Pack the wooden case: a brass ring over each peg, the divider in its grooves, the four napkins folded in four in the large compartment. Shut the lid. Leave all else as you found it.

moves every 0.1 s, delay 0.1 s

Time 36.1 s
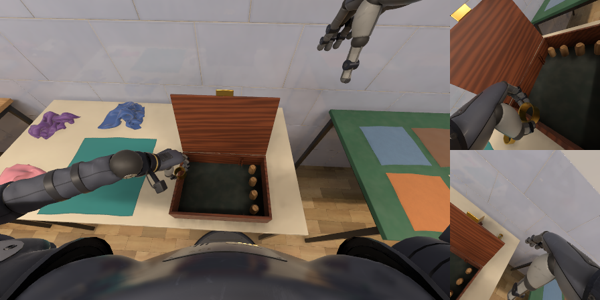C558 R554542331500600500499500600096t515488623i521606624m504606625r487607622l472604602e624527280 L459639314500600500435500424035t515479624i523429625m507428625r490458556l478459551e371582260 E500557

L541500483500503500500
L542499483
L542500484500502500500
L541500484500503500500
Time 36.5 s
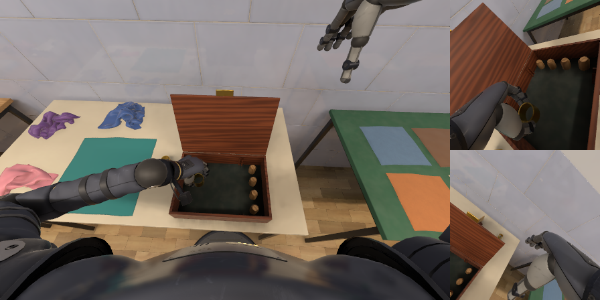C558 R554542331500600500499500600096t515488623i521606624m504606625r487607622l472604602e624527280 L477639306500600500433500426035t515479624i523429625m507428625r490458556l478459551e383596268 E500557

L541500484500503500500
L541499483500503500500e539524515
L542499483500503500500e541522514
L542500484500503499500e543520511
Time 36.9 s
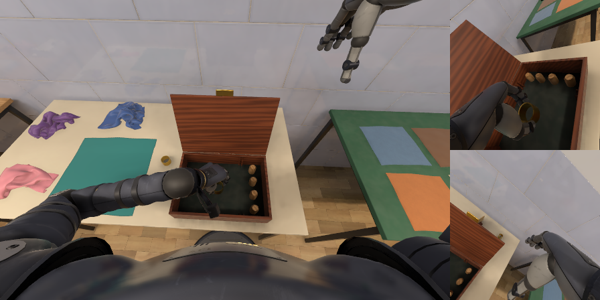C558 R554542331500600500499500600096t515488623i521606624m504606625r487607622l472604602e624527280 L496640299500600500429499429035t515479624i523429625m507428625r490458556l478459551e400609274 E500557

L541500484500503499500e544518509
L541500484500502500500e544516507
L539501484500502500500
L536503485500503500500
